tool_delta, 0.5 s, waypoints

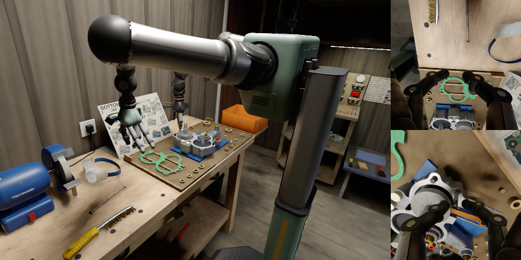R -70 498 1196, 5 100 -7, -20 8 98, 18, tips 0 -19 145, 23 103 129, 0 17 146, -23 103 129. L -234 401 765, 0 100 0, -79 0 61, 21, tips 0 20 145, 23 -101 131, 0 -18 146, -23 -102 129. Base. Camera 632, 2 40 92, 100 -4 0

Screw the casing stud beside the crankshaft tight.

R500500500500500500482t500516498i500500500m500486495r500500500 L500500500500500500501t500500500i500498498m500500500r500500500 B500500500
